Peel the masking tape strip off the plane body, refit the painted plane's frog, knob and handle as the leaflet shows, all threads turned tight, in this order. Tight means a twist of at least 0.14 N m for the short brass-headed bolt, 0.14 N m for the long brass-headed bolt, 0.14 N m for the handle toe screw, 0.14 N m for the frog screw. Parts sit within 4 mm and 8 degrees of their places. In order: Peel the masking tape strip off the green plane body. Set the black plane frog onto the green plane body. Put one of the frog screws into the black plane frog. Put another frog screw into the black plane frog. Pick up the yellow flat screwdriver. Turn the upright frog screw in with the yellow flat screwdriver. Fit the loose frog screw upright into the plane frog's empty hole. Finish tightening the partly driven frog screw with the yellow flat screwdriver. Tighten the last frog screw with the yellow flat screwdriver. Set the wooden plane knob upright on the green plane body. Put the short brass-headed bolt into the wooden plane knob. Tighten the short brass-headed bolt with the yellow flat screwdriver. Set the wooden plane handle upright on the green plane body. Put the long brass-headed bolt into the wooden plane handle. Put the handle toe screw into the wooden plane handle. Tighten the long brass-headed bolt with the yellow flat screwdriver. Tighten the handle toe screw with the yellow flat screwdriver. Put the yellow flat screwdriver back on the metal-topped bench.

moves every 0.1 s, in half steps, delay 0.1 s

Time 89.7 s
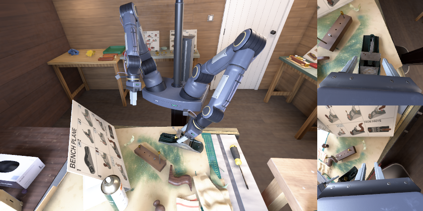C536 R456622420492590458446532578024e455516503 L521652385446582521536500593076e588542406

hold
L506460500
L517422495498502499500
L542404488493516490500
R504494501500496500530 L570418477489532478480
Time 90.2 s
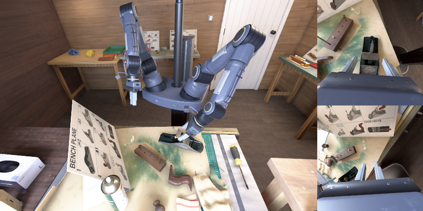C536 R456622420492590458446531578024e455516503 L523644384446582520536500593076e588537411

R521470486499480504500 L597450463482548468500
R539442470497462511500 L615480451472562462500
R550428464495440518500 L620502448466568462500
R552428466494424521500 L618508446460568464500
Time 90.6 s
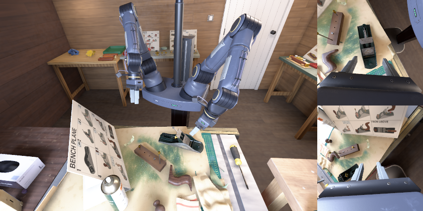C536 R460616417494590456435530570046e454516505 L541633377471593522563501577075e587530419

R549434467489414520500 L615510445455570469500
R547438467487412519500 L612508442453570474500
R547442469482412518500 L612510440450570479500
R550444471479414514500 L609514438450566486500
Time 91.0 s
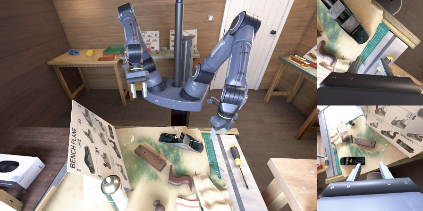C536 R471603410509587451404521520054e451517508 L565635366498600500592502538056e588528424

R555452467478414511500 L599530446454560493500e539508513
R560460463477414507500 L584550454463548496500
R565472460476414505500 L550564473477528500500
R571480458473412502500 L522566489
